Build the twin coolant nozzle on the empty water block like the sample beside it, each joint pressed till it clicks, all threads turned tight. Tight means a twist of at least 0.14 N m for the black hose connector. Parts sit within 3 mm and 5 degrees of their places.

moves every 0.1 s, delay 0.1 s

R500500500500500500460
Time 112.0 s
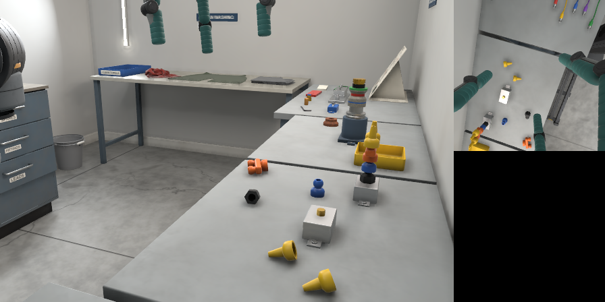C517 R491505381510598481419497442128e426437381

R501503504500503500460
R503508510501509499460
R506516519502517498460
R508523528503524496460
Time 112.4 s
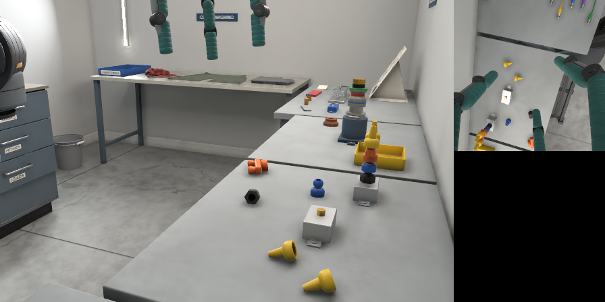C517 R491507384509598481413498450109e427437383

R509529536503530495460
R511533541503535495460
R512536544504538495460
R513537545504539495460
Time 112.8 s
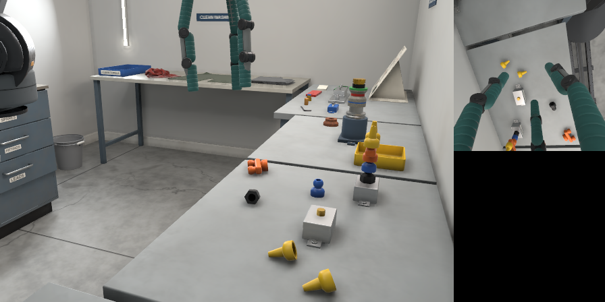C517 R496520400506598481400506495073e435438391

R512536544503539494500
R512536546503539494500
R512536546503539494500
R513537545503540494500
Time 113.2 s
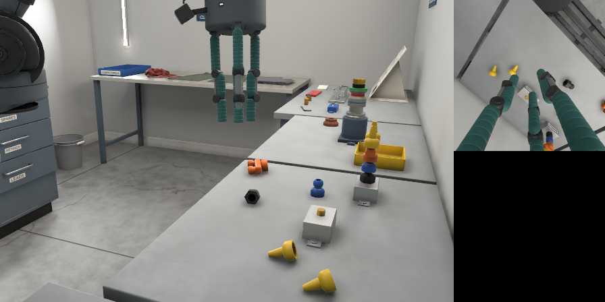C517 R501536419503598482415512551037e448444406

R513537545503540494500
R513536545502539495500
R513536545502539495500
R514537545501539495500
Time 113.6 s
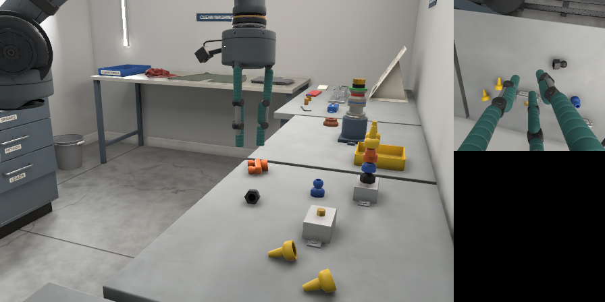C517 R506552438499599483460515590037e459454422

R513536542501537495500
R511536539501534495500
R509533529501527496500
R506527517501517497500
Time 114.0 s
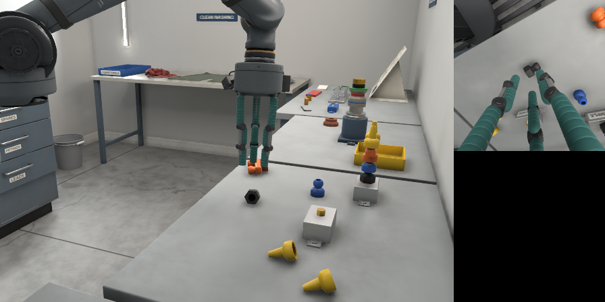C517 R511568456496599484511516598037e468469437

R504518507501508498500
R502507502501503498500
hold
R501499500
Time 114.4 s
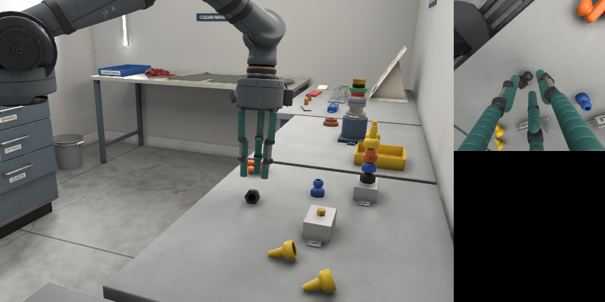C517 R512575459496599485523515596037e471476441

hold
hold
hold
R500512497e505508497
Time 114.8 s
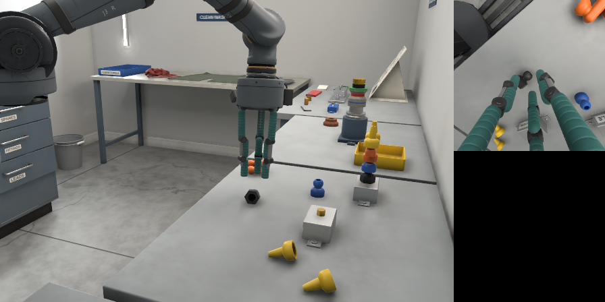C517 R512575459497599486523515596037e470476441

R500524495499500500500
R500528494
R499523497
R498514498
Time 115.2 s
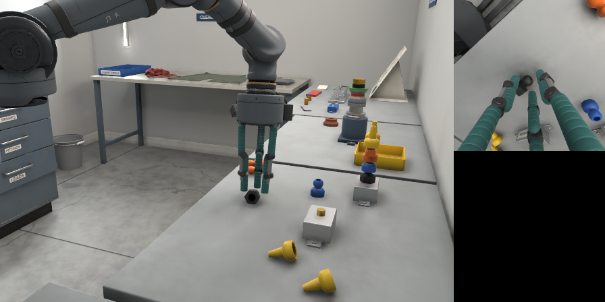C517 R512584457496599485523516596037e472480440

R500505499501499500463
hold
R501501500500500500500
hold
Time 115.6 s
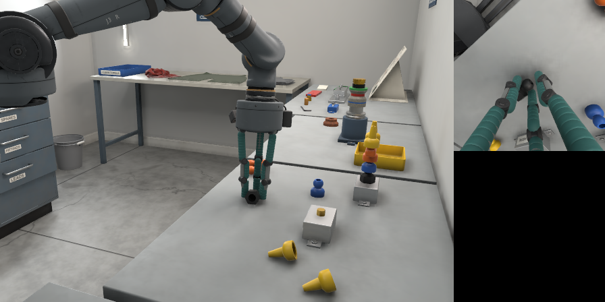C517 R512586456496599485523515596026e473482440

hold
hold
hold
hold
